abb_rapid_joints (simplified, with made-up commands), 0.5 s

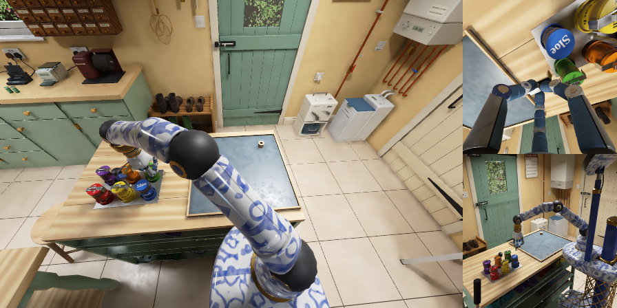R joints -50 44 6 68 -13 66 27, 436 452 167, 14 -3 -99, 84 54 10, 9, tips 0 -14 146, 8 4 144, -12 7 146. Torso joints 583. Base. Head -4 50. Camera 17 145 743, 64 -5 -77, -8 -100 0
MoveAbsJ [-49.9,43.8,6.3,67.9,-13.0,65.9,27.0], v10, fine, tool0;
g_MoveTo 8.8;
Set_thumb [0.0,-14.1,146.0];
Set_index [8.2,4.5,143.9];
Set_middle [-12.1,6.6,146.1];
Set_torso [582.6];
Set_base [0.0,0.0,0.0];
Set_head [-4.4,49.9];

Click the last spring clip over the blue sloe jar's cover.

MoveAbsJ [-56.2,51.3,6.4,56.0,-13.5,70.6,32.0], v150, fine, tool0;
g_MoveTo 0.0;
Set_thumb [0.0,-10.1,144.4];
Set_index [8.0,4.9,144.3];
Set_middle [-9.3,2.8,144.3];
